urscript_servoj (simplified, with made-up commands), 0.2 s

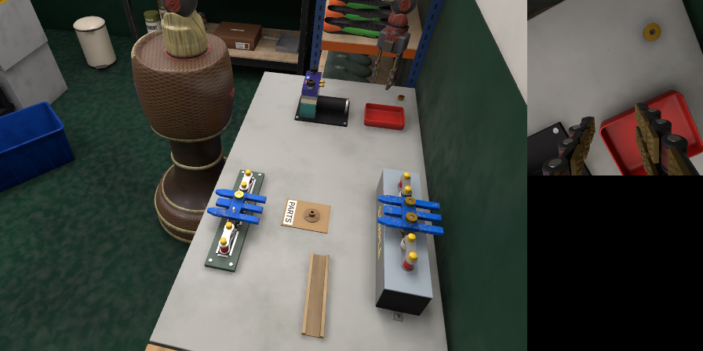R joints 3 43 20 58 0 59 115, 783 -36 919, 0 -1 -100, 89 -45 0, 44. Torso joints 222. Base. Camera 544 -1264 1623, -11 69 -72, 99 16 0
servoj([0.0466, 0.7568, 0.3499, 1.0050, -0.0075, 1.0277, 1.9991])
rq_move(170)
set_torso([0.222])
set_base([0.000, 0.000, 0.0000])

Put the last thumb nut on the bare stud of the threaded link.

servoj([0.0101, 0.9067, 0.2889, 0.8602, -0.0072, 1.0769, 1.8794])
set_base([0.000, 0.000, 0.0002])
